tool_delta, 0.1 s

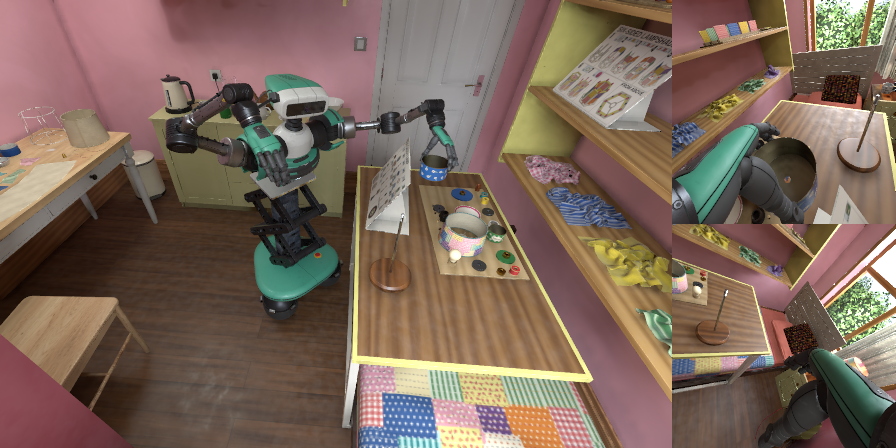R -164 479 798, 0 100 0, 70 0 -71, 96, tips 15 -12 123, 21 106 124, 4 106 125, -13 107 122, -28 104 102. L 391 589 1077, -29 90 -32, -66 6 75, 96, tips 9 8 123, 21 -117 117, 3 -107 122, -15 -102 121, -28 -115 94. Base. Camera 1705, 2 64 77, 100 -3 0

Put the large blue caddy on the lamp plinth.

R500500500 L561482515508499485494t498490502i500500500m501508501r500506501l500500500 B500500500
